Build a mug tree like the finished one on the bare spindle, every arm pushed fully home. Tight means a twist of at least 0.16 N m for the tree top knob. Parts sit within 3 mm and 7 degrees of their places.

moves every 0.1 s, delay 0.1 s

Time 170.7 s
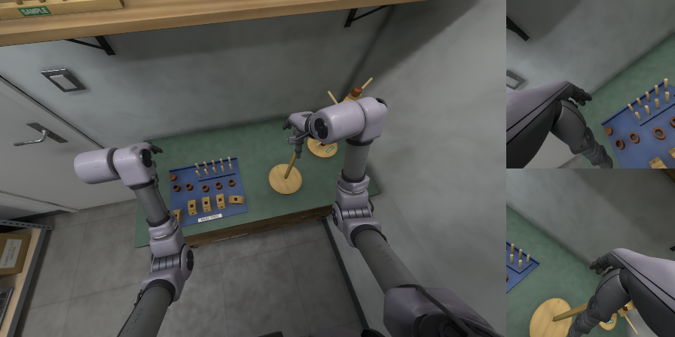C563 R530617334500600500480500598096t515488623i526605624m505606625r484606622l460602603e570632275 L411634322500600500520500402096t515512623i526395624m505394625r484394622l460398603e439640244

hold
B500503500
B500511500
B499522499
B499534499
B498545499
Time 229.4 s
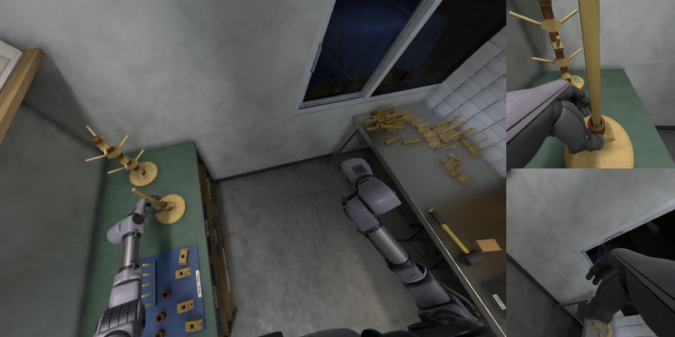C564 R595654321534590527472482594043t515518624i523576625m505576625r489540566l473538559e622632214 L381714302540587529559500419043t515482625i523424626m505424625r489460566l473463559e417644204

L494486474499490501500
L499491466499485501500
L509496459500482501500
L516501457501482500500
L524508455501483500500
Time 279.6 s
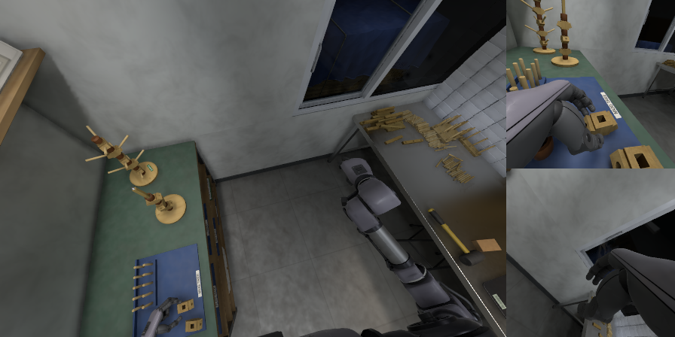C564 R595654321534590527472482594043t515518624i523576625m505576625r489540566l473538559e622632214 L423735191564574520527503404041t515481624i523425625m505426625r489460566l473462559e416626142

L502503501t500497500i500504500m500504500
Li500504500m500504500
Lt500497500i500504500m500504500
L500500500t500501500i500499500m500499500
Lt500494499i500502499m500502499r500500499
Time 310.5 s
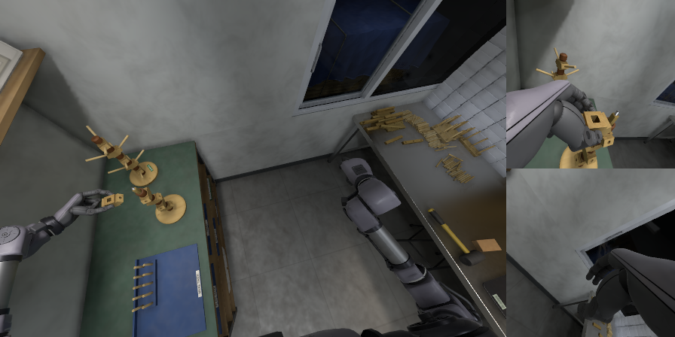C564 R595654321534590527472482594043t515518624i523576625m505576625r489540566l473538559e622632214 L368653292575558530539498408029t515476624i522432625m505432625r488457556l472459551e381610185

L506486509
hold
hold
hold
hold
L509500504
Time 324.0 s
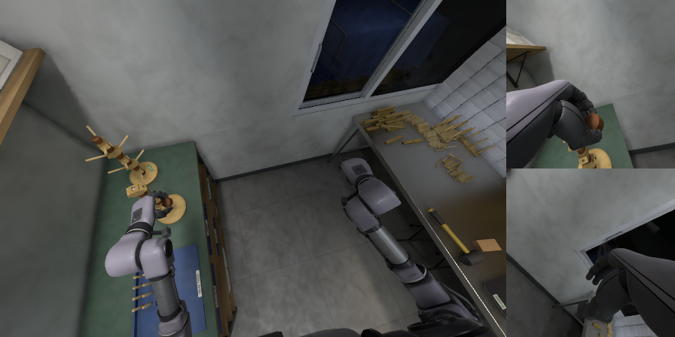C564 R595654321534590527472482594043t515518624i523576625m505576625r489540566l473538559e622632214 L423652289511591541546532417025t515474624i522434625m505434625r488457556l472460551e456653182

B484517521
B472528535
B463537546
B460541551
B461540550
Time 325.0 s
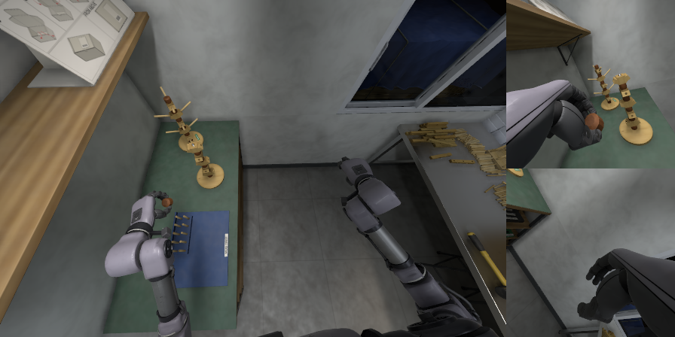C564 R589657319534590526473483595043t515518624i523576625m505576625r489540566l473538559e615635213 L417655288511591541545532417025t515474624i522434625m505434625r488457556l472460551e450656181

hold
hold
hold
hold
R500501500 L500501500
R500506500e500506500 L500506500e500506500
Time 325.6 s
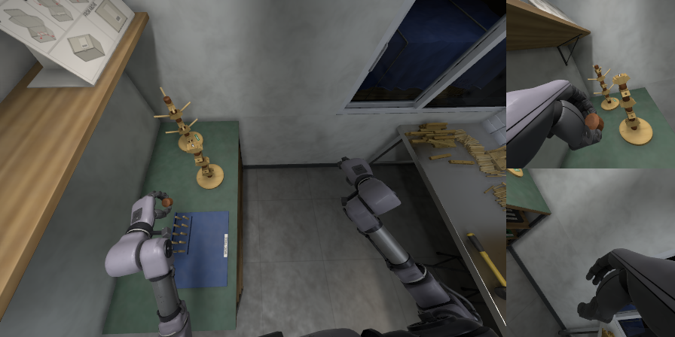C564 R590657320534590526473482595043t515518624i523576625m505576625r489540566l473538559e616635213 L418655289511591541545532417025t515474624i522434625m505434625r488457556l472460551e450656182

R500512500e500512500 L500512500e500513500
R500515500e501515500 L500515500e500516500
R500510500e501510501 L500509500e500511501
hold
R500500500
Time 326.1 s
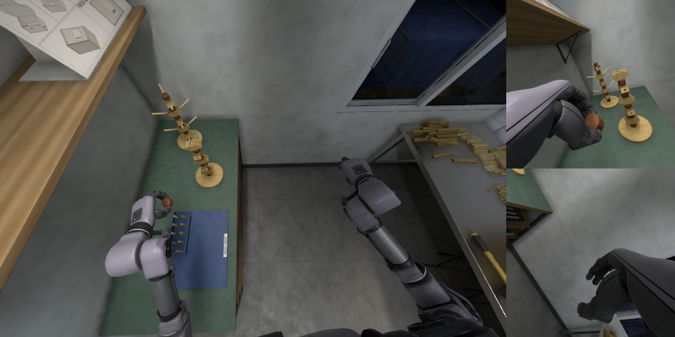C564 R591654317534590526474482595043t515518624i523576625m505576625r489540566l473538559e615632210 L418653288511591541544532416025t515474624i522434625m505434625r488457556l472460551e449654181

L500500500
hold
hold
L499499512498502501500
L498498526496503502500
L497493541494505503500
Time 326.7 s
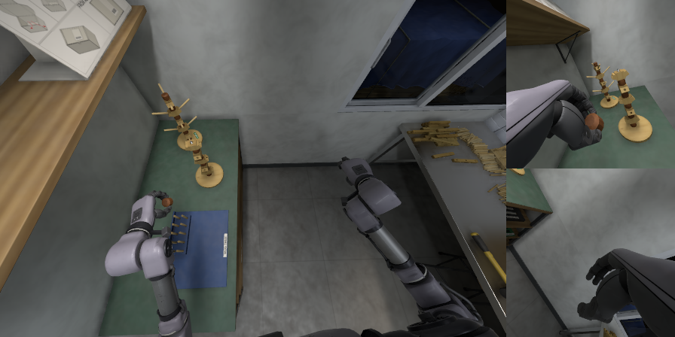C564 R591654317534590526474483595043t515518624i523576625m505576625r489540566l473538559e616632210 L418653290511591540543532416025t515474624i522434625m505434625r488457556l472460551e449654183

L497490548492507504500
L496488552491508504500
L496489553491508504500
L496489555490508505500
L498489554490508505500
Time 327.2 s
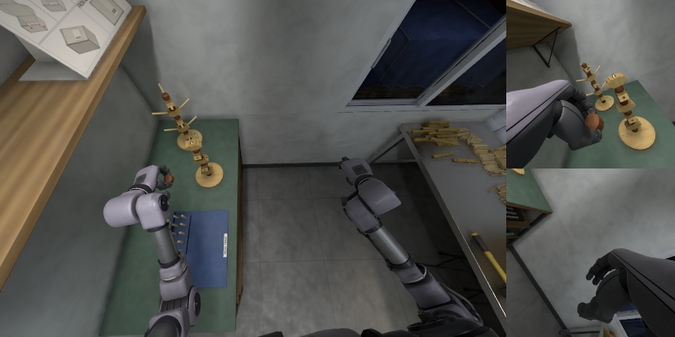C564 R591654317534590526474482595043t515518624i523576625m505576625r489540566l473538559e616632210 L417648313509596526531522407025t515474624i522434625m505434625r488457556l472460551e445651216

L500489555490508505500
L501491553491507504500
L502493553492507504500t502487497i499509498
L503494551492506505500
L504496542494505504500
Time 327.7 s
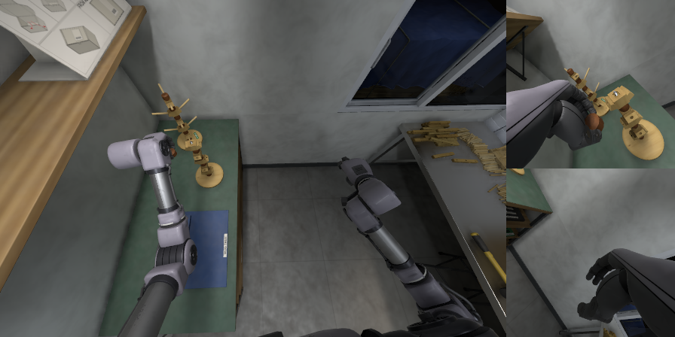C564 R591654317534590526474482595043t515518624i523576625m505576625r489540566l473538559e615632210 L417644340504600507516507402025t515474624i522434625m505434625r488457556l472460551e444634247

L504497530496504504500
L502499515498502502500
L501500505
hold
hold
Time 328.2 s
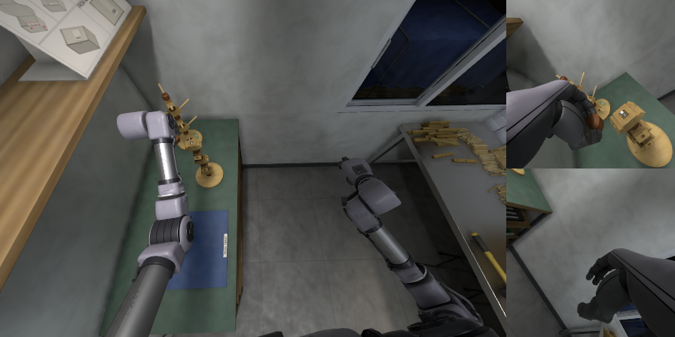C564 R591654317534590526474482595043t515518624i523576625m505576625r489540566l473538559e616632210 L418642353500600500510500401025t515474624i522434625m505434625r488457556l472460551e444622259

hold
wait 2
L500501501
hold
L500500501
hold
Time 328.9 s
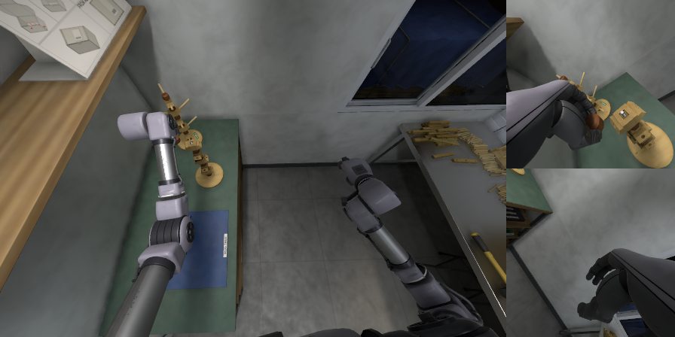C564 R591654317534590526474482595043t515518624i523576625m505576625r489540566l473538559e616632210 L418642354500600500511500401025t515474624i522434625m505434625r488457556l472460551e444622258

hold
L509500501500500499500m500505499
L518500502501500497500
L525501503501500496500
L526501503501500496500
L522500503
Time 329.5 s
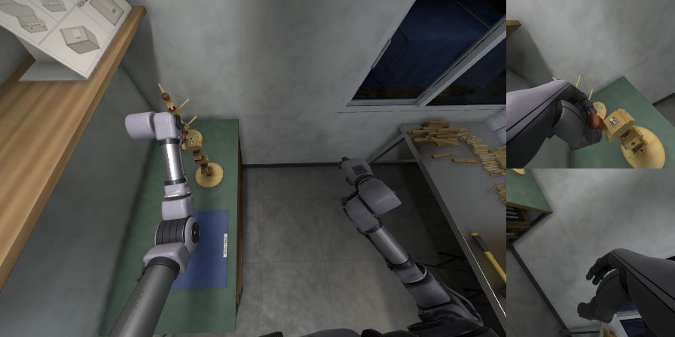C564 R591654317534590526474483595043t515518624i523576625m505576625r489540566l473538559e616632210 L425643354504600501511501401025t515474624i522434625m505434626r488457556l472460551e447623258

L515500502
L508501501
L504504501
L501507500
L500509500
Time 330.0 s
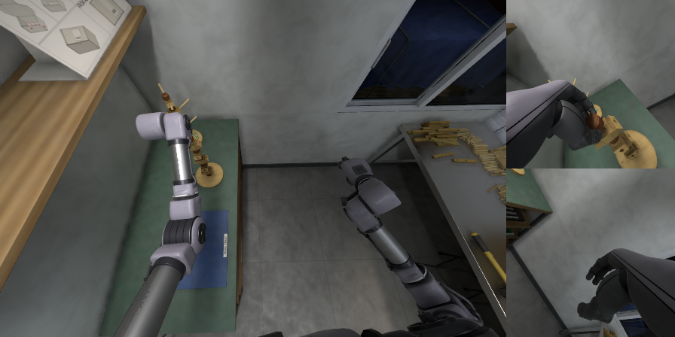C564 R591654317534590526474482595043t515518624i523576625m505576625r489540566l473538559e616632210 L431644355505600501511501401025t515474624i522434625m505434626r488457556l472460551e452623258

hold
L500503500
L500502500
hold
L500502500500501500500t502483495i499510497m500505498
L500504499500508500500t503473491i499514495m500510496l500500501
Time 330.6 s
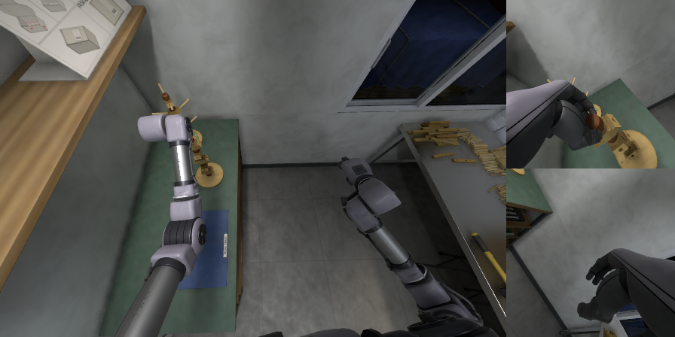C564 R591654317534590526474482595043t515518624i523576625m505576625r489540566l473538559e616632210 L431645355505600502511501401025t515475625i522434625m505435626r488457556l472460551e452623258

L500506499500517500500t503470489i499516494m500512495
L500506499499531500500t503468489i499517494m500512495
L500506499499542500500
L500506499499548500500t503469489m500512496l500500499
L499506499500548499500
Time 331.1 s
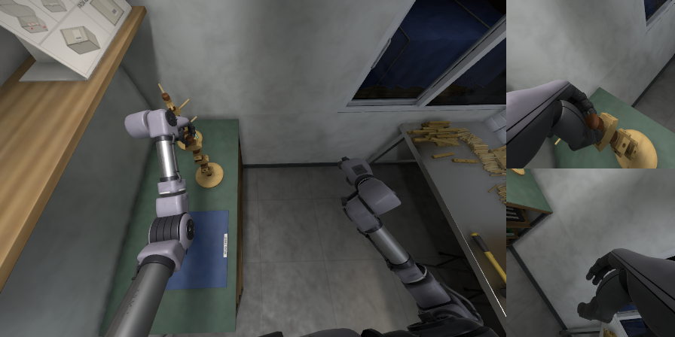C564 R591654317534590526474482595043t515518624i523576625m505576625r489540566l473538559e616632210 L431646355504600499464501407024t515475624i522435625m505436625r488457556l472460552e444621260

L499506499500540499500
L499506498500530499500
L500506498499524500500
L499506499499523500500t502470490i499516495m500511496
L499504499500517500500t501485496i499508498m500505498
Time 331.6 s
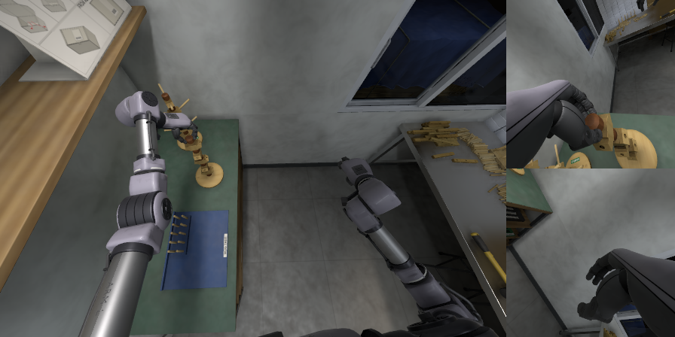C564 R591654317534590526474482595043t515518624i523576625m505576625r489540566l473538559e616632210 L431646355503600496418501443024t516474624i522435625m505436625r488457556l472460551e434603269

L499501498t500501500i500501500m500501500
L500501498500498500500i500499500m500499500
L499501499501489501500
L500501499501482502500t499500500i500499500m500499500
L500501498501480502500t500501500i500499500m500499500
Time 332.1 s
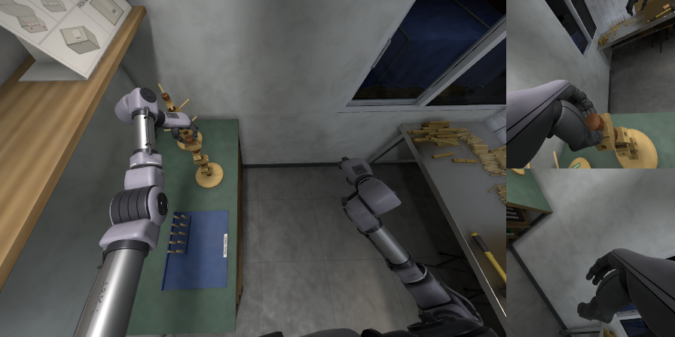C564 R591654317534590526474482595043t515518624i523576625m505576625r489540566l473538559e616632210 L431645355502600497417501444028t516477624i522432625m505434625r488457556l472460551e433598271

L500500499502480502500t500503500i500498500m500497500
L500500499502479502500i500498499m500497499
L501500500501469502500
L500500501500455501500
L500501500500446500500i500501500m500501500
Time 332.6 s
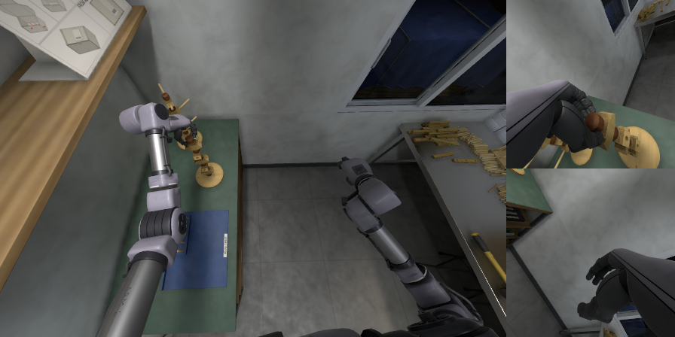C564 R591654317534590526474483595043t515518624i523576625m505576625r489540566l473538559e616632210 L431645355500600500451500413034t516479624i523430624m505430625r488457556l472460551e440616263

L500501500500442500500t500499500i500500501m500499501r500502504l500501504
L501500500500442500500r500503506
L501500500500442501500r500502506l500501504
L501500500500442501500t500499500r500500505l500501504
L501499501500443501500t499498500i500501500m500501500r500500505l500501505
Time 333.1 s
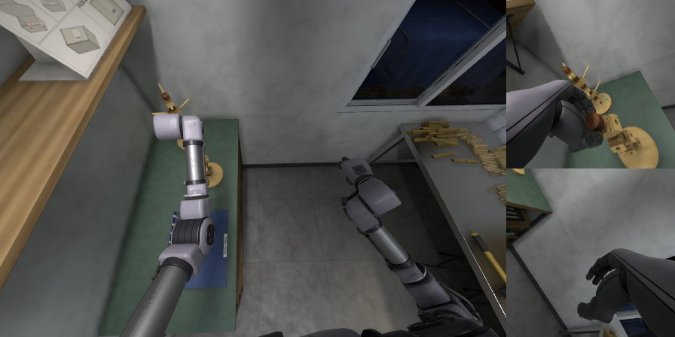C564 R591654317534590526474483595043t515518624i523576625m505576625r489540566l473538559e615632210 L431646355501600500548499412034t516478624i523430625m505430625r489460562l473461555e458622258

L500499502499444501500t499495500i500504500m500505500l500501504
L500500502499447501500t499495500i500505500
L500499501499460501500t500495500i500505500m500505500
L500499500500480501500t501500500i500500499
Lt502486497i500506499m500506498r500500499l500500499
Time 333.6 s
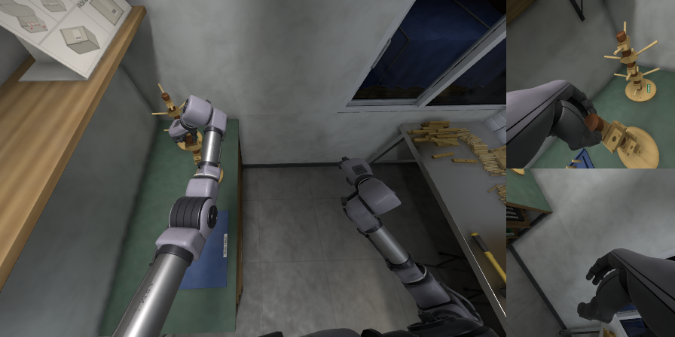C564 R591654317534590526474482595043t515518624i523576625m505576625r489540566l473538559e616632210 L431646355500600500598500478028t514476625i522433626m505433626r489460566l473462559e462607268

Lt504474492i499511497m500511495r500500497l500500497
L500500500t504471491i499513497m500512495
L500501500500505500500t503477493i499510497m500510496r500500497
L500503500500513500500t503476493i499512497m500511496r500500497l500500498
L501504500500526500500l500500498
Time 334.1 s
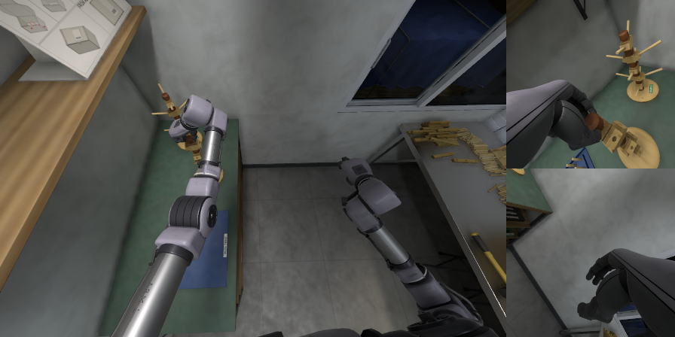C564 R591654317534590526474482595043t515518624i523576625m505576625r489540566l473538559e616632210 L431646355500600500597500475025t514474624i522434625m505435625r489460563l473462556e462606268

L501505499499541500500t503474491i499513496m500513495r500500497l500500498
L500505499499552500500t504470489i499515495m500514494r500499497l500499498
L500504499500554500500t504468488i499516495m500515494l500499498
L500504499500555500500r500499497l500499498
L500504499500556500500r500499498l500499498
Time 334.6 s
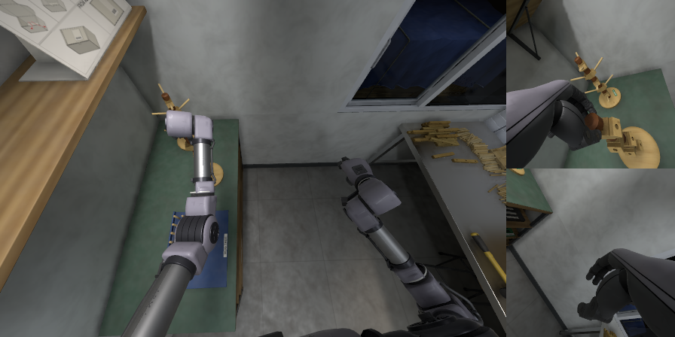C564 R591654317534590526474482595043t515518624i523576625m505576625r489540566l473538559e616632210 L431646355500600500552500415024t514474624i522434625m505435625r488459558l473461553e461620259

L500504499500555500500
L500504499500556499500
L500504499500555499500r500499499l500499499
L500504499500556499500
L500504499500551499500
